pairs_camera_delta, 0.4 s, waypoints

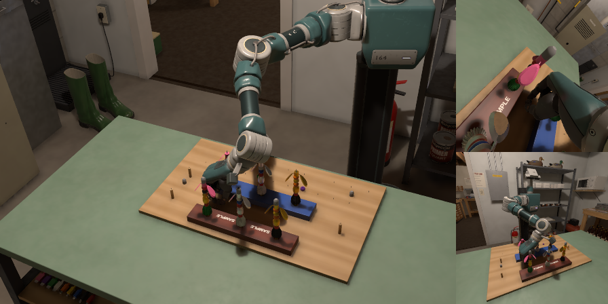R -26 130 1474, 6 78 62, -92 -19 33, 0, tips 15 36 124, 17 57 126, 6 44 70, -10 40 62, -21 39 56. Base. Camera 1054, -6 -78 -62

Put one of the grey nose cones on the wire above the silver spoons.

position x=+40 y=-51 z=-47 rotation rx=-0.2 ry=-3.0 rz=-2.5 thumb thumb_x=+2 thumb_y=+15 thumb_z=-5 index index_x=+2 index_y=-17 index_z=-6 middle middle_x=+0 middle_y=+0 middle_z=-4 ring ring_x=+0 ring_y=+1 ring_z=-3 little little_x=+0 little_y=+1 little_z=-3
